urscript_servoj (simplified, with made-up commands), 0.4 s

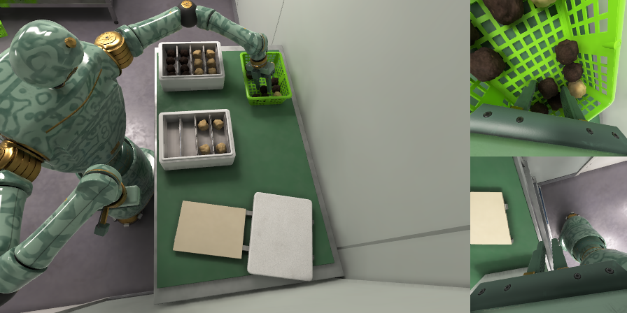R joints 122 51 -82 122 -115 127 88, 427 -206 158, 0 0 -100, -87 -50 -1, 14. L joints 113 67 -102 75 117 -77 108, 624 498 41, 37 -7 -93, 91 -16 38, 48. Torso joints 204. Base. Camera 720 -266 921, -8 41 -91, 92 38 9
right: servoj([2.1206, 0.8922, -1.4344, 2.1218, -2.0074, 2.2169, 1.5375])
right: rq_move(223)
left: servoj([1.9735, 1.1729, -1.7739, 1.3009, 2.0491, -1.3390, 1.8833])
left: rq_move(145)
set_torso([0.204])
set_base([0.000, 0.000, 0.0000])

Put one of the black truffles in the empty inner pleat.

left: servoj([1.9736, 1.1757, -1.7720, 1.3062, 2.0482, -1.3385, 1.8862])
left: rq_move(152)
set_base([0.000, 0.000, -0.0004])
